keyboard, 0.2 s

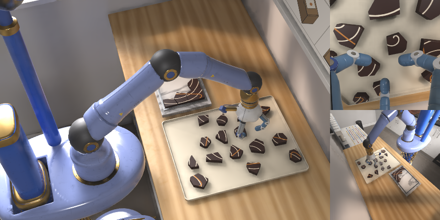R 181 1531 1157, 0 100 0, 56 0 83, 50, tips 0 -33 134, 28 16 134, -29 16 134. Base. Camera 2428, -6 77 64, 100 8 0

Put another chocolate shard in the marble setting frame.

> d22 f5 s30 q12
